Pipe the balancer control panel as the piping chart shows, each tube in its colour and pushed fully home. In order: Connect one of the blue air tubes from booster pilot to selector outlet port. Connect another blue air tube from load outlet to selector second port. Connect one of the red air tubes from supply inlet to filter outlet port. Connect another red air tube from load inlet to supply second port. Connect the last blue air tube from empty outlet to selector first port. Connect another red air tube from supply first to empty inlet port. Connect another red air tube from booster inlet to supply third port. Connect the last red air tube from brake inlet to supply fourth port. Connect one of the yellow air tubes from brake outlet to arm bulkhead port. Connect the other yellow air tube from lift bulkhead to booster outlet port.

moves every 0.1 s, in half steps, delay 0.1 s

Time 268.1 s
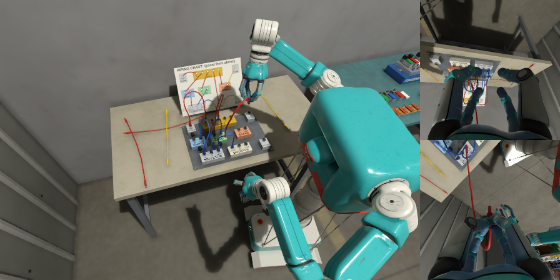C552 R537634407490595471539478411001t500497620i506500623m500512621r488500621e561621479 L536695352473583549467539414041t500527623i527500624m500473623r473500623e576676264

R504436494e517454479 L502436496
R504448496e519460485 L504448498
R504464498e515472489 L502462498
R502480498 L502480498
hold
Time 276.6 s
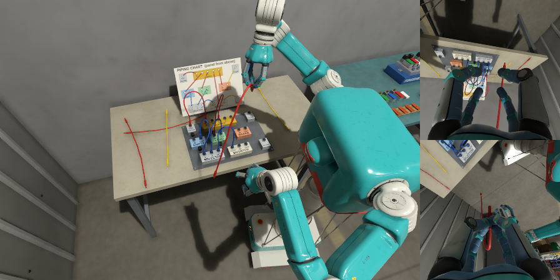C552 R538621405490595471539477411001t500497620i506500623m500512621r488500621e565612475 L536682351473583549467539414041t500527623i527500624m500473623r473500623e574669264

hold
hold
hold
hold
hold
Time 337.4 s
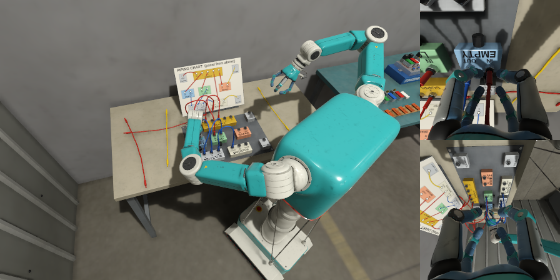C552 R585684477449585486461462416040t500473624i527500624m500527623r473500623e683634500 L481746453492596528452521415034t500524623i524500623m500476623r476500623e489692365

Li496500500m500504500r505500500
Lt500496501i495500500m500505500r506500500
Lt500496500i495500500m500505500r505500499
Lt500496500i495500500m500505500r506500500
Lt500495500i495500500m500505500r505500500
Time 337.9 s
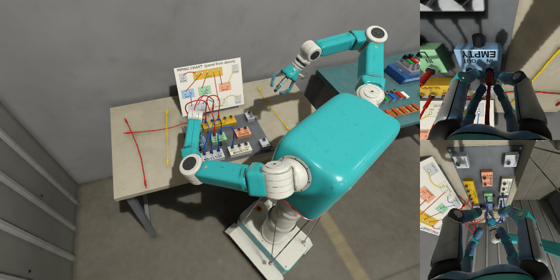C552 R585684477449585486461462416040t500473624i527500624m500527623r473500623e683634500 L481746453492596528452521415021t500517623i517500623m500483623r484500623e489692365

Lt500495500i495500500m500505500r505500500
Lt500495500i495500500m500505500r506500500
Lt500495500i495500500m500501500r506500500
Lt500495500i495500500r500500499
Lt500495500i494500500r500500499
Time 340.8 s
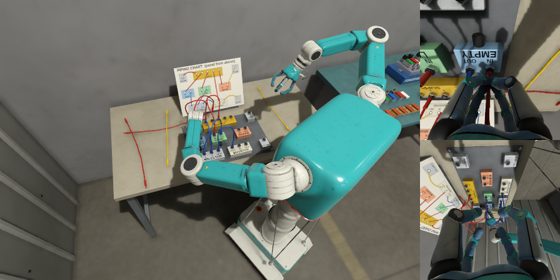C552 R586684476449585486461462416040t500473624i527500624m500527623r473500623e683634500 L481747453491595529452522415003t500505621i507500622m500488623r490500623e489692365

hold
hold
hold
hold
hold
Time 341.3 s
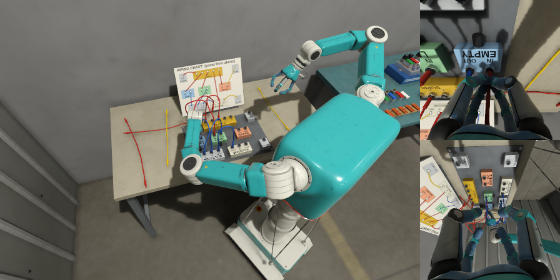C552 R585684476449585486461462416040t500473624i527500624m500527623r473500623e683634500 L481746453492596528452521415004t500505621i507500622m500488623r490500623e489692365

L500498500
hold
hold
hold
L501498498500500500500
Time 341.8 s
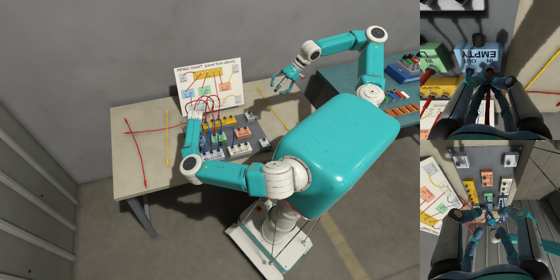C552 R585684477449585486461462416040t500473624i527500624m500527623r473500623e683634500 L481746453492596528452521415004t500505621i507500622m500488623r490500623e489692365

hold
hold
hold
hold
Lt500482485i470500473m500533473r533500471
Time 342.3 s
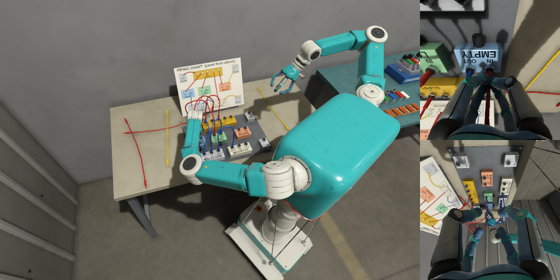C552 R585684477449585486461462416040t500473624i527500624m500527623r473500623e683634500 L481746453492596528452521415004t500505621i507500622m500488623r490500623e489692365

Lt500499496i491500491m500513490r513500490
Lt500517501i514500500m500491499r489500499
Lt500519502i520500501m500485500r483500500
Lt500521503i522500502m500483501r481500501
L501496498t500510501i513500502m500489501r488500501
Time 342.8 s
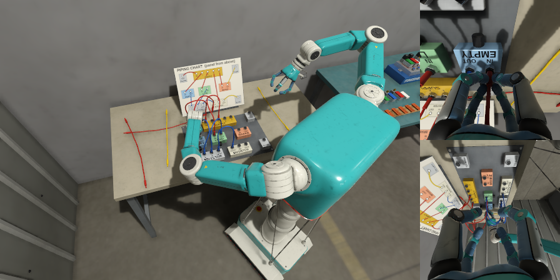C552 R585684477449585486461462416040t500473624i527500624m500527623r473500623e683634500 L481747453492596528452521415028t500521622i520500622m500479622r480500622e489692365

Lt500503501i504500501m500496501r496500501
Lt500499500
Lm500501500r501500500
Li499500500m500501500
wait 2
L507488482
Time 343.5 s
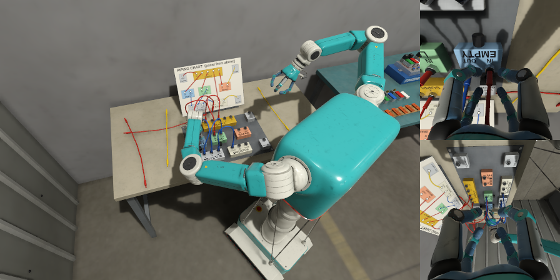C552 R585684477449585486461462416040t500473624i527500624m500527623r473500623e683634500 L481746453492596528452521415040t500527623i527500623m500473623r473500623e489692365

L514472462502502501500
L515446445503506503500
L518420439504510501500
L511404444504514501500
L500398450506516502500
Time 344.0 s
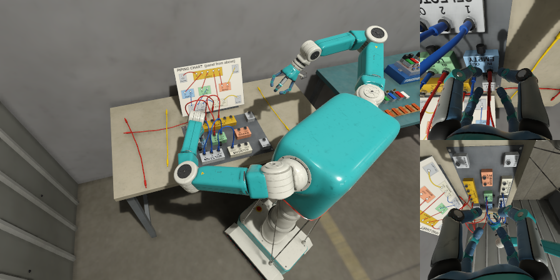C552 R585684477449585486461462416040t500473624i527500624m500527623r473500623e683634500 L485733441492595531447523418040t500527623i527500623m500473623r473500623e483686351

L489392457507516501500
L482392459506516500500
L480390462506516500500
L480392462507516501500
L483408467506512500500
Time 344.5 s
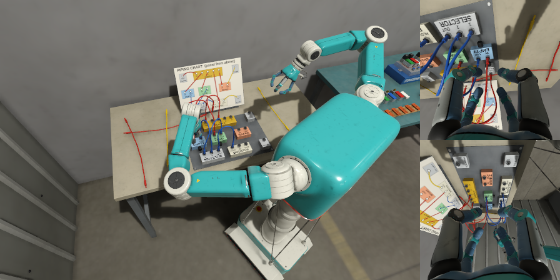C552 R585684477449585486461462416040t500473624i527500624m500527623r473500623e683634500 L481705430496592538435527428040t500527623i527500623m500473623r473500623e478672339

L487434476504508498500
L492462488503506500500
L498484496
hold
hold
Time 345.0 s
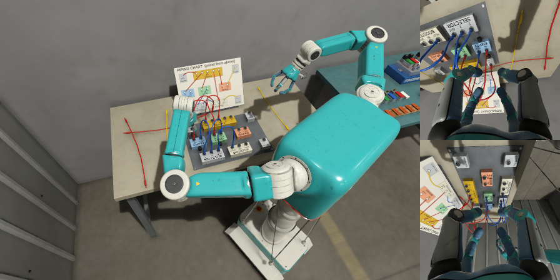C552 R585684477449585486461462416040t500473624i527500624m500527623r473500623e683634500 L479693426498591541431528433040t500527623i527500623m500473623r473500623e477668336

hold
hold
hold
L500500497
hold
hold
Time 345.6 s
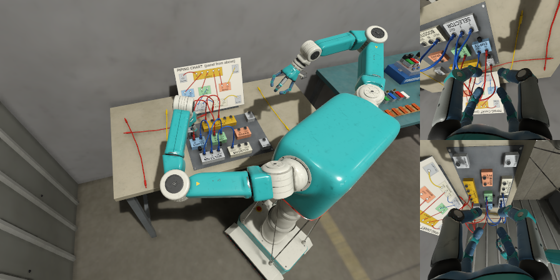C552 R585684477449585486461462416040t500473624i527500624m500527623r473500623e683634500 L478694426498591541431528433040t500527623i527500623m500473623r473500623e477668335

hold
hold
Le502514504
L503498500e504528511
L503498497e504528511
L491494474e503516481
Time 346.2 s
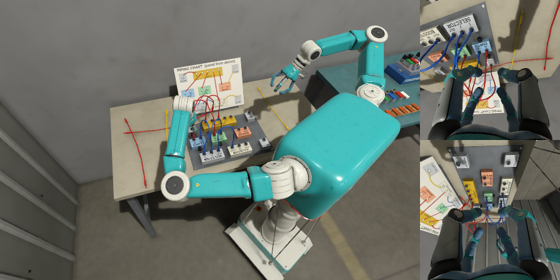C552 R585684477449585486461462416040t500473624i527500624m500527623r473500623e683634500 L478694426498591541431528433040t500527623i527500623m500473623r473500623e478672337

L477488447503502500500
L466482419505504497500
L460480398507506498500e516494398
L461480388507506498500e525490390
L465482387505504497500e532478391
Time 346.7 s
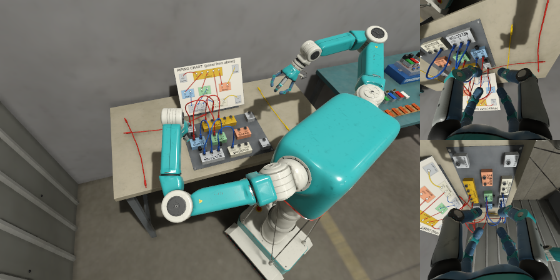C552 R585684477449585486461462416040t500473624i527500624m500527623r473500623e683634500 L469689401501589546429533438040t500527623i527500623m500473623r473500623e481671315

L469480385505504497500e539468395
L475482384505504497500e548478397
L483482384505504497500e549500414
L490482382504504498500e549528429
L498484381504504498500e551538436
